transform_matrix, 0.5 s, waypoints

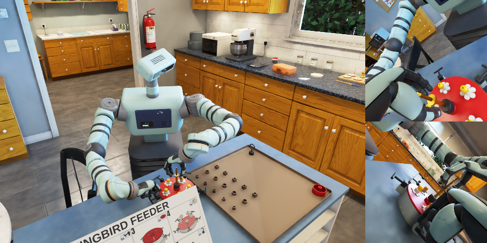R 579 2 41, -19 37 -91, -41 81 42, 0, tips 18 37 68, 15 40 105, 5 37 63. L 547 88 113, 0 0 -100, 49 87 0, 29, tips 12 -17 104, 20 -59 105, 6 -58 105. Base. Camera 1341 47 752, -89 8 -45, 9 100 -1
right matrix: -0.890 -0.414 -0.191 0.579 -0.456 0.808 0.374 0.002 0.000 0.420 -0.908 0.041; gripper: 0.000; thumb: 0.018 0.037 0.068; index: 0.015 0.040 0.105; middle: 0.005 0.037 0.063
left matrix: -0.870 0.493 0.003 0.547 0.493 0.870 0.003 0.088 -0.001 0.004 -1.000 0.113; gripper: 0.029; thumb: 0.012 -0.017 0.104; index: 0.020 -0.059 0.105; middle: 0.006 -0.058 0.105
base: 0.000 0.000 0.000

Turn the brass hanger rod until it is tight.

right matrix: -0.890 -0.414 -0.191 0.579 -0.456 0.808 0.374 0.002 -0.001 0.420 -0.907 0.041; thumb: 0.018 0.037 0.067; index: 0.014 0.040 0.104
left matrix: -0.995 -0.096 -0.003 0.547 -0.096 0.995 0.007 0.093 0.003 0.007 -1.000 0.113; gripper: 0.030; index: 0.020 -0.061 0.105; middle: 0.006 -0.060 0.105
